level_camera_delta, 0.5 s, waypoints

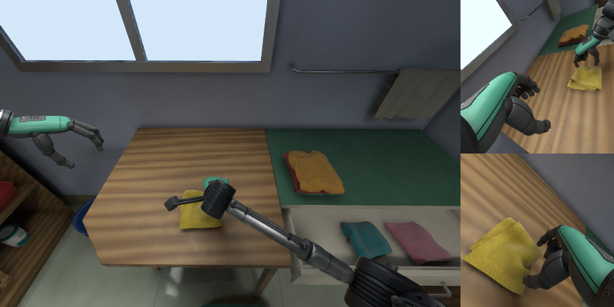R -59 528 314, -2 100 3, -16 -3 99, 44, tips 15 6 125, 15 87 126, 6 44 74, -10 40 66, -22 39 60. L -376 334 336, 26 97 1, -73 20 -65, 60, tips 15 -9 125, 21 -84 125, 4 -84 125, -13 -84 121, -28 -87 109. Base. Head 0 41. Camera 1376, 0 70 71, 100 0 0

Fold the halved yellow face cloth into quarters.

R498535501499506499501t500500500i500500500m500500500r500501500l501500499 L500500500500500500501t500499500i500500500m500500500r500500500l500501500 B500500500 E500500
